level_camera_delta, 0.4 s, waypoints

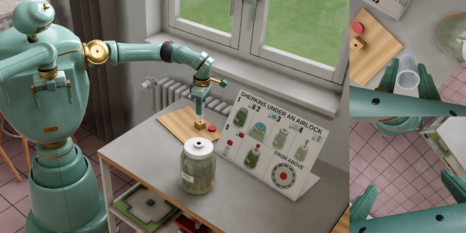R -456 854 1313, 0 100 0, 94 0 34, 110. L 109 933 1391, 0 100 0, -40 0 -91, 31. Base. Camera 1177, 0 57 82, 100 0 0

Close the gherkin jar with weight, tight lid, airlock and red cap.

R500500500 L490471360500500500469 B500500500
